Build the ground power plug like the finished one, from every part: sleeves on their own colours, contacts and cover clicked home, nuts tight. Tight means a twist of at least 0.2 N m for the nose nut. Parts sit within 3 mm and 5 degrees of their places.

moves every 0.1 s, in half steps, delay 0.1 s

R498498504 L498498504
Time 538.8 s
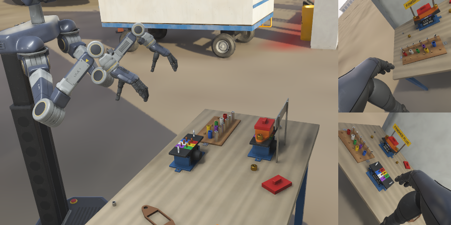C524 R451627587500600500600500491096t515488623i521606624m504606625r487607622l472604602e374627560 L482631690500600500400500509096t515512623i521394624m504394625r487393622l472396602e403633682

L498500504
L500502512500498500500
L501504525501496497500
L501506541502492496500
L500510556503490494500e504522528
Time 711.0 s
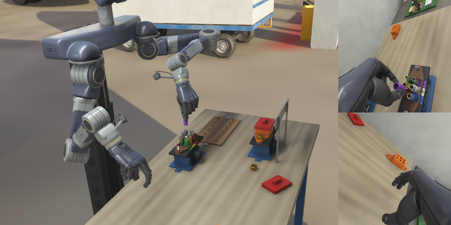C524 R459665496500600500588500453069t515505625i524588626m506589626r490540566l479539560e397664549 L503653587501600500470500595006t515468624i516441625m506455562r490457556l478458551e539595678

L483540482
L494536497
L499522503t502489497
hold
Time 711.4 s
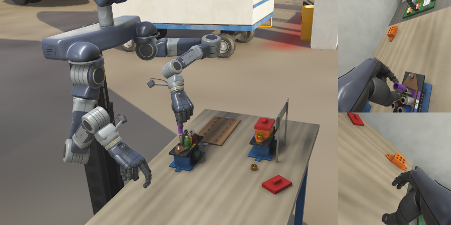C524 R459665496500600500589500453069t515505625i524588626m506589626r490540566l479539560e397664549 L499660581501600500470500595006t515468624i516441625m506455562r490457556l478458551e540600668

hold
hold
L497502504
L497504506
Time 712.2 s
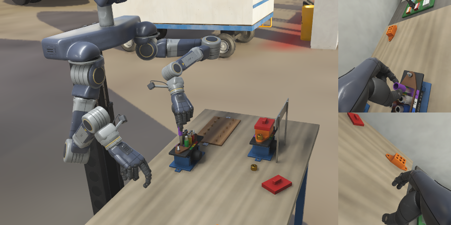C524 R459665496500600500588500453069t515505625i524588626m506589626r490540566l479539560e397664549 L499662581501600500470501596005t516468624i516440625m506455562r490457556l478458551e540601669

L498506501
L499508503
hold
L499500503
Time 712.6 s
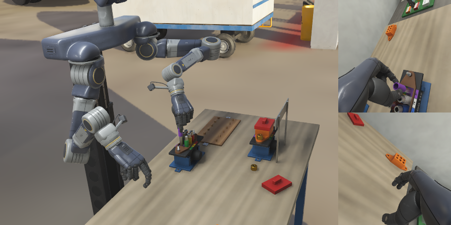C524 R459665496500600500588500453069t515505625i524588626m506589626r490540566l479539560e397664549 L498663581500600500470500596005t516468624i516440625m506455562r490457556l478458551e540602668

hold
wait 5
L497516504
L499534503
L499540503e498518501
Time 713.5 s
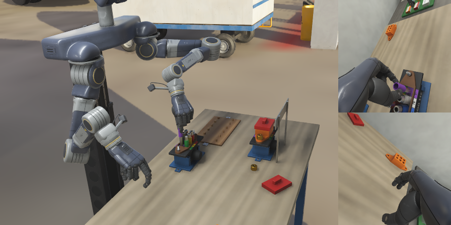C524 R459665496500600500588500453069t515505625i524588626m506589626r490540566l479539560e397664549 L499664582501600500470501596005t516468624i516440625m506455562r490457556l478458551e540604669

L500536504e496518502
L499526503
L499516503
L499510503
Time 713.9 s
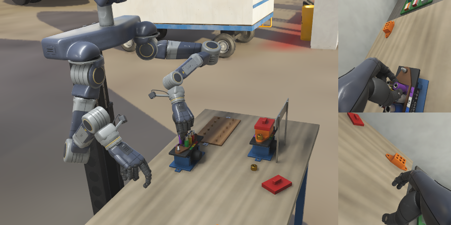C524 R459665496500600500588500453069t515505625i524588626m506589626r490540566l479539560e397664549 L499672582501600500470500596005t516468624i516440626m506455562r490457556l478458551e539608669

L499508503
L499506503
hold
hold
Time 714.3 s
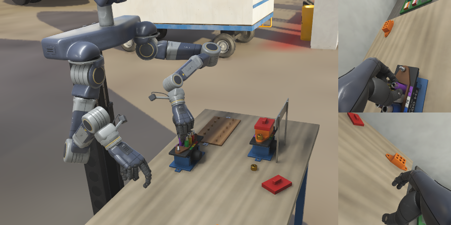C524 R459665496500600500588500453069t515505625i524588626m506589626r490540566l479539560e397664549 L499674582501600500470501596005t516468624i516440626m506455562r490457556l478458551e539610669

hold
L499500503t501492498i500508498
L499502503t500497499i500503499
L499504503t500501500i500499500
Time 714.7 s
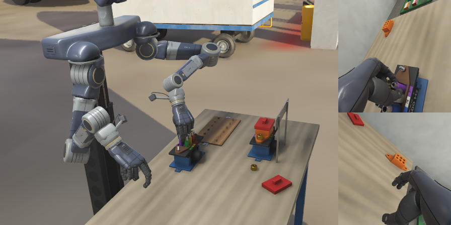C524 R459665496500600500588500453069t515505625i524588626m506589626r490540566l479539560e397664549 L499674582501600500470501595005t516468624i516440626m506455562r490457556l478458551e539610669

Lt500502500i501498500
Lt500503500i500497500
L498494501t500504500i500496500
L498472501t499505500i499495500m500501505r500502504l500502504
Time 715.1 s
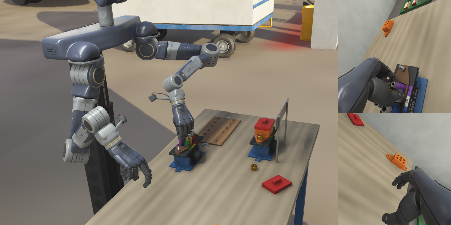C524 R459665496500600500588500453069t515505625i524588626m506589626r490540566l479539560e397664549 L499675582501600500470500595009t516470624i516437626m506455562r490457556l478458551e538610669

L499452503m500501506r500501504l500501503e505464497
L499444503t499501500r500502506l501502505e506458499
L496448502r500500504l501500503e504466500
L498468501m500500502r500500503l500500503e502480499
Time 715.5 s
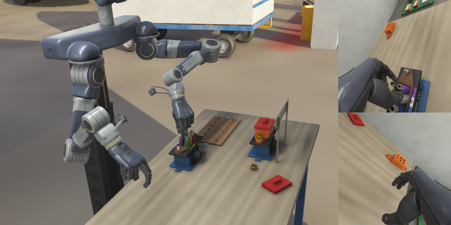C524 R459665496500600500588500453069t515505625i524588626m506589626r490540566l479539560e397664549 L499666582501600500470501595015t515475624i515432626m507456568r490459560l478460555e539604669

Lm500500502r500500502l500500502e501490497
Lm500500502r500500502
Lm500500502r500500502l501500501
Lm500500502l501500501
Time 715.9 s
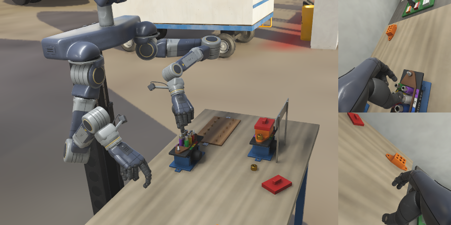C524 R459665496500600500588500453069t515505625i524588626m506589626r490540566l479539560e397664549 L499663582501600500470500595015t515474624i515432626m507456570r490459564l478460558e540601669

Lm500500502r500501501 B508501501
Lm500500502r500501501l500501501 B520502503
Lm500500502 B528503505
B527503505
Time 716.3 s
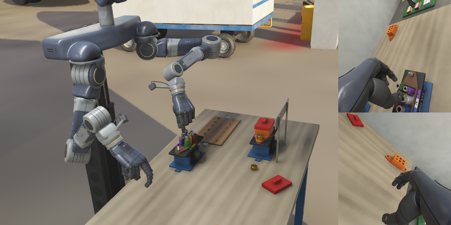C524 R462664495501600500589499454069t515505625i524588626m506589626r490540566l479539560e401664547 L501662581501600499470501595015t515474624i515432626m507456572r490460566l479461559e543601668

Lm500500501 B518502503
hold
hold
hold
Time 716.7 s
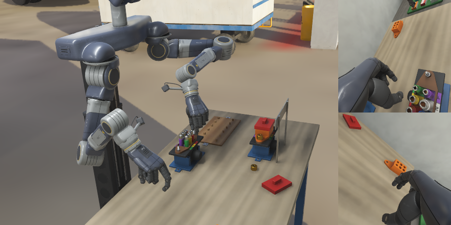C524 R475666491499600500589501455069t515505625i524588626m506589626r490540566l479539560e410664544 L513663577500600500469500595015t515474624i515432626m507456574r490460566l478461559e551601666

hold
hold
hold
hold
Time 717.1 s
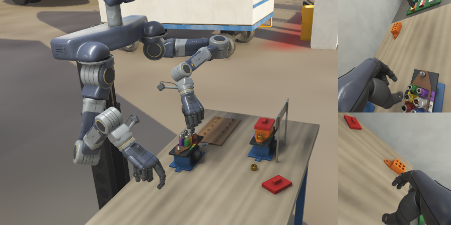C524 R471665492500600500589500455069t515505625i524588626m506589626r490540566l479539560e409664544 L510662578501600500469501595015t515474624i515432626m507456574r490460566l478461559e550601666

hold
hold
hold
R512502493500510500500t500491500i500509500m500509500 L514498527500494500500
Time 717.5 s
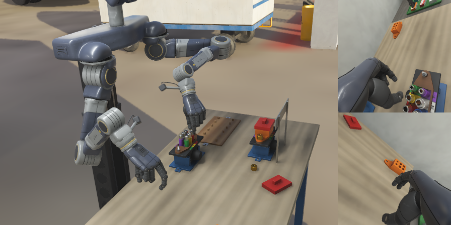C524 R472665492500600500589500455069t515505625i524588626m506589626r490540566l479539560e409664544 L510662578501600500469500595015t515474624i515432626m507456574r490460566l478461559e550601666

R526506484500520500500t500486500i500514500m500515500 L532494553500486500500
R535506481500528500500t500488499i500512499 L545490578500482500500e481482598
R540506477500534500500 L551490593500478500500e468476616
R542508473497538499500 L553490596500476500500e455472625
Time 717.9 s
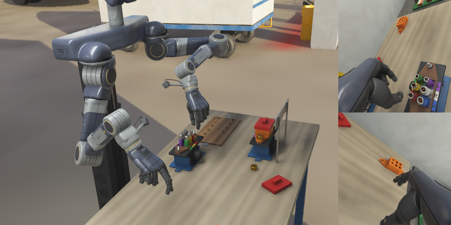C524 R477666489500600501582501443095t515492624i524602625m507602626r490540566l479539560e411664542 L516661588501600500461500592015t515474624i515432626m507456574r490460566l478461559e548600679

R542508473497538499500i500503499 L553488596500478500500e439468625
R542510473500538500500e525488466 L553488596500478500500e425462619
R543510470500538500500 L553490596501476502500e412458607
R543510470499536498500 L555490595501476502500e403458591
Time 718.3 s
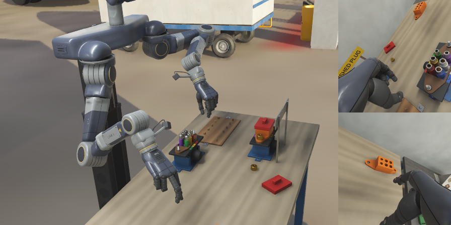C524 R487668482500600500562501422096t515491624i524600626m507603626r490540566l479539560e416662535 L528659609501600499445501584015t515474624i515432626m507456574r490460566l478461559e534593707

R543508470499536498500 L555488595500476500500e400448575
R541508471498538501500 L555488595502476499500e403448560
R542508473498538501500 L555488595502476499500e408452544
R542510473499538498500 L555488595500476500500e411458533
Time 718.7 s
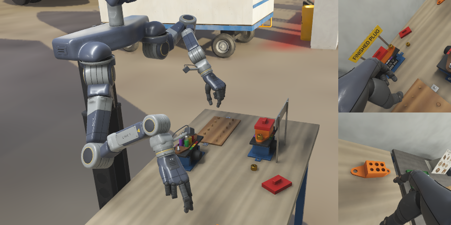C524 R496671476499600500538501408096t515491624i524601626m507603626r490540566l479539560e424658527 L541657631500600500431500572015t515474624i515432626m507456574r490460566l478461559e512582725

R543510470499538498500 L555490595500476500500e421478526
R541510471499536498500 L555490595500478500500e429502524
R541508471499536498500 L552492595500478500500e441514517
R541508471500538500500 L547508586500478500500
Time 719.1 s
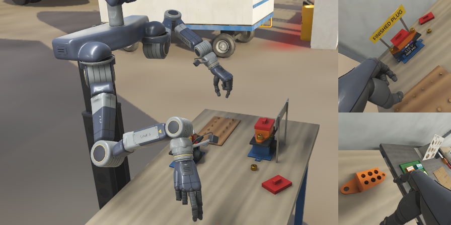C524 R505673470500600500513500401096t515491624i524601626m507603626r490540566l479539560e435653520 L552655649500600500420500560015t515474624i515432626m507456574r490460566l478461559e494577731

R544508472500538500500 L541530573502482499500
R543510470500538500500 L525548548502488499500
R543514470499536498500 L510554524
R540526472497534499500 L502536508
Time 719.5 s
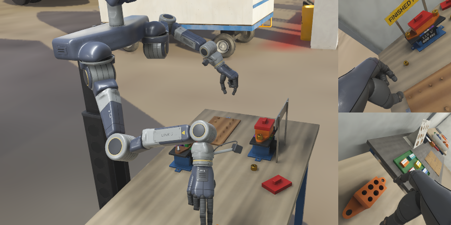C524 R516675463500600501481501402096t515491624i524601626m507603626r490540566l479539560e450645516 L562660667500600500412500547015t515474624i515432626m507456574r490460566l478461559e488583734

R534538475498532501500
R521544484500522500500
R505540493
R496526497499502498500
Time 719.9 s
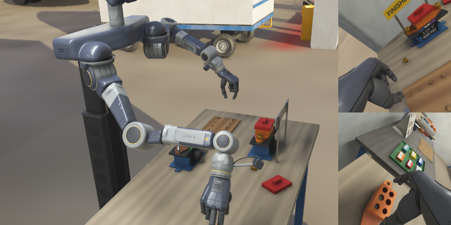C524 R525683458500600500460500409096t515491624i524601626m507603626r490540566l479539560e464636517 L563665668500600500412500547015t515474624i515432626m507456574r490460566l478461559e488587734

hold
hold
hold
hold
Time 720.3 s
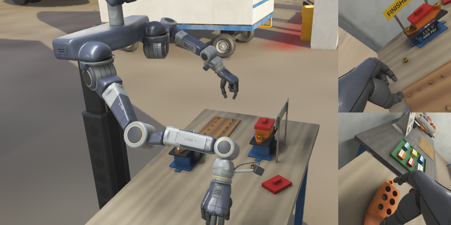C524 R525686457500600500459500409096t515491624i524601626m507603626r490540566l479539560e465636518 L563665668500600500412500547015t515474624i515432626m507456574r490460566l478461559e488587734

hold
L499498498
hold
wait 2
R498508501
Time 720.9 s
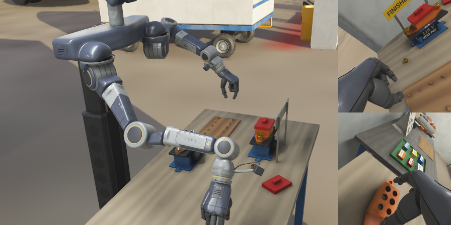C524 R525686457500600500459500409096t515491624i524601626m507603626r490540566l479539560e465637518 L563665668500600500412500547015t515474624i515432626m507456574r490460566l478461559e489587734

R497518499
R497524499
R496524497
R495522498
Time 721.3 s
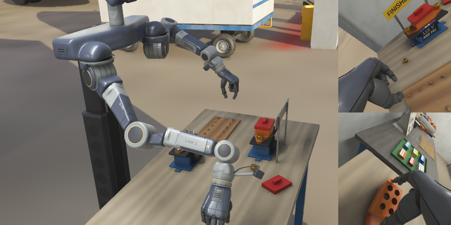C524 R525689457500600500459500409096t515491624i524601626m507603626r490540566l479539560e465637519 L563665668500600500412500547015t515474624i515432626m507456574r490460566l478461559e489587734

R496520500
R497512499
hold
hold
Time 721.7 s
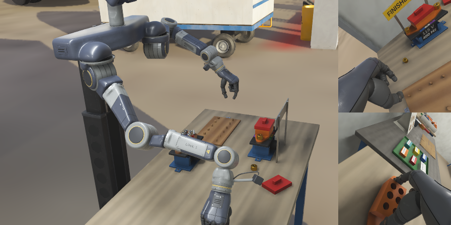C524 R524694457500600500459500409096t515491624i524601626m507603626r490540566l479539560e465637519 L563665668500600500412500547015t515474624i515432626m507456574r490460566l478461559e489587734

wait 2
Rt500506501i500499500m500497500
Rt500507501i500498500m500496500
Ri500504499m500496500
Rt500499500m500496500
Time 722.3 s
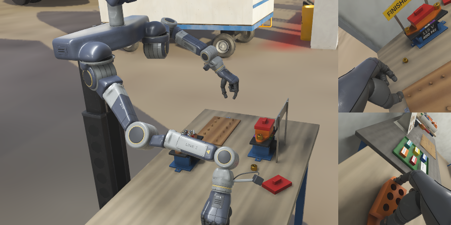C524 R524694457500600500459500409090t515494624i523598627m506601626r490540566l479539560e465637519 L563665668500600500412500547015t515474624i515432626m507456574r490460566l478461559e489587734

Rt500499500m500496500
Rm500496500
Rm500496500
Rm500496500
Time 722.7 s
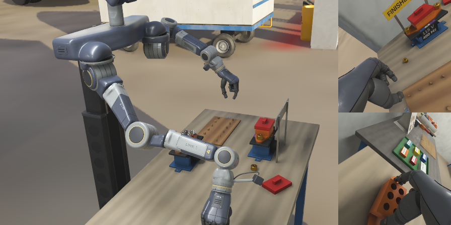C524 R524694457500600500459500409091t515494624i524603625m506597626r490540566l479539560e466637519 L563665668500600500412500547015t515474624i515432626m507456574r490460566l478461559e489587734

Rm500495500
Rm500495500
Rt500506501i500498501m500499500
Rt500515502i500494502m500496499r500500498l500500498
Rt500523502i499490502m500491499r500500497
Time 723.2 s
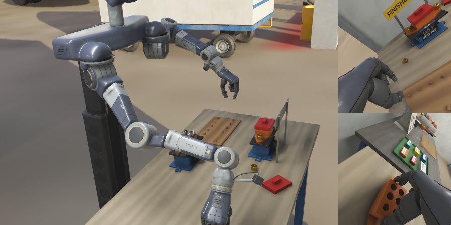C524 R524694457500600500459500409087t515495625i524602626m506592626r490540566l479539560e465637519 L563665668500600500412500547015t515474624i515432626m507456574r490460566l478461559e489587734

Rt500521502i499491502m500488499r500500497l501500497
R496494502t500519501m500485499r500500497
R497472504i500495501r500500497l501501497
R497446506500496500500r500500497
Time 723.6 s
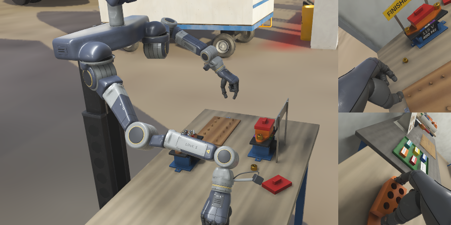C524 R524693457500600500459500409081t515500625i523597627m506594625r490540562l479539556e465637519 L563665668500600500412500547015t515474624i515432626m507456574r490460566l478461559e489587734

R494426519500486500500r500500497l500500498e472508485
R490424537500476500500t499519501r500501497l500500498e459518487
R489438549500468500500
R489456553500464500500r500501498l500501498
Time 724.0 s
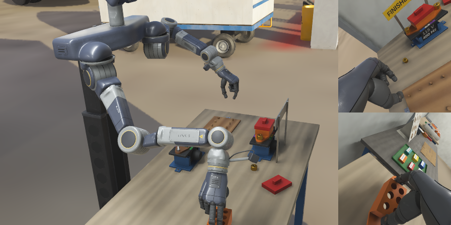C524 R523678463501600499471500404081t515499625i523597627m506594625r490541558l479540553e459640517 L563665668500600500412500547015t515474624i515432626m507456574r490460566l478461559e489587734

R489472553501464502500
R491480552501464502500
R491482552502464499500r500501499l500501499
R489484553502464499500
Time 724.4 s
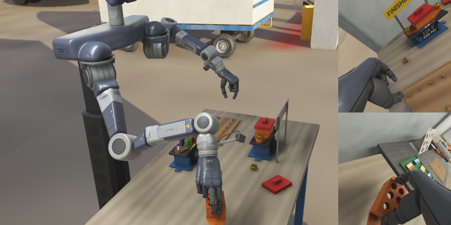C524 R522672474500600500499500400081t515500625i523597627m506594625r490541557l478541552e450647519 L563665668500600500412500547015t515474624i515432626m507456574r490460566l478461559e489587734

R489484553500464500500
R489484553500464500500r499501499e470516507
R489484553500464500500e471514504
R489484551500464500500
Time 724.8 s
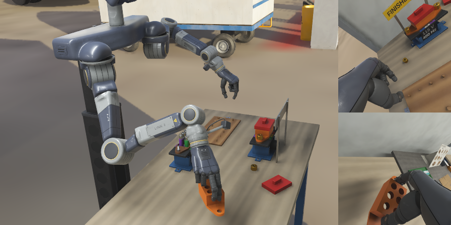C524 R520669486500600499526499404080t515500625i523597627m506594625r490542556l478541551e443652521 L563665668500600500412500547015t515474624i515432626m507456574r490460566l478461559e489587734

R489486553503464501500 L497498499
R489484553503464501500
R489484553500464500500
R489484553500464500500
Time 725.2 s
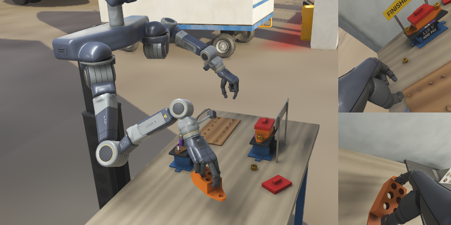C524 R518666498500600500552500415080t515500625i523597627m506594625r490543556l478541551e437655523 L563665668500600500412500547015t515474624i515432626m507456574r490460566l478461559e489587734

R489484551500464500500
R489484551500464500500
R491484552500464500500e485502501
R491484552502464499500e487500500
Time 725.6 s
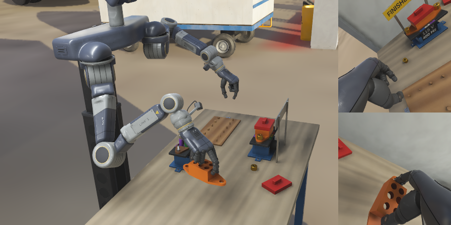C524 R516663510500600499574499432080t515500625i523597627m506594625r490543556l478541551e433658526 L563665668500600500412500547015t515474624i515432626m507456574r490460566l478461559e489587734

R489486551502464499500e489502501
R489486553501464502500e494502501
R489484553501464502500e497498499
R489484553500464500500e496498497
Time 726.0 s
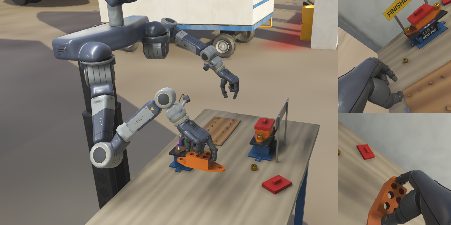C524 R514659521500600500589500455080t515500625i523597627m506594625r490543556l478541551e431658526 L563665668500600500412500547015t515474624i515432626m507456574r490460566l478461559e489587734

R489484551500464500500
R489484551500464500500
R489484551502464499500
R489484553502464499500
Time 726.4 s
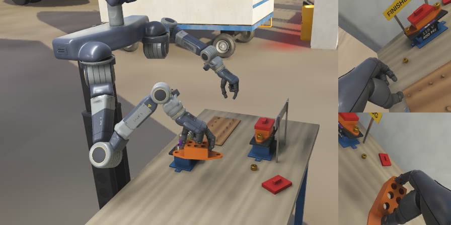C524 R512656533500600499598500482080t515500625i523597627m506594625r490543556l478541551e430658526 L563665668500600500412500547015t515474624i515432626m507456574r490460566l478461559e489587734

R489484553500464500500
R489484553500464500500
R489484551501464502500
R489482551500464500500
